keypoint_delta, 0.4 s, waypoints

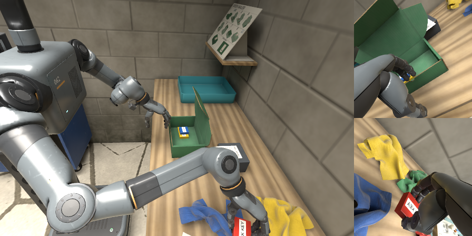R 217 539 217, -9 94 -33, 96 0 -27, 43, tips 17 16 123, 26 75 125, 6 75 125, -14 68 120. L -68 527 654, -1 100 0, -99 -1 -16, 68, tips 16 -4 124, 27 -89 125, 6 -89 125, -16 -89 121. Base. Camera 662, 3 59 80, 100 -5 0

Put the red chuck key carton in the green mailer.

R464497560521501490494501506t502519496i499489498m500493498r500500500 L521484562525499496480498487t500488500i499512500m500513500r501513500 B500500500
